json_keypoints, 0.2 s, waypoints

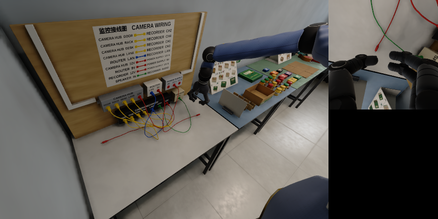R 700 -585 155, 7 -11 -99, 99 16 5, 24, tips 0 -24 159, 15 22 160, -15 23 160. Base. Camera 288 185 822, 51 -53 -68, -68 -73 6
{"arm": {"points": [691.3, -571.5, 274.1, 678.3, -588.2, 154.0, 721.3, -581.4, 156.3], "thumb": [0.0, -23.7, 158.6], "index": [15.2, 22.4, 159.7], "middle": [-15.2, 22.5, 160.0]}, "base": [0.0, 0.0, 0.000]}

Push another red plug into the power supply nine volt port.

{"arm": {"points": [686.6, -590.0, 230.2, 666.2, -603.7, 110.8, 709.7, -607.1, 111.7], "thumb": [0.0, -24.5, 158.7], "index": [15.2, 22.2, 159.6], "middle": [-15.2, 22.9, 160.4]}, "base": [-0.1, 0.0, 0.000]}
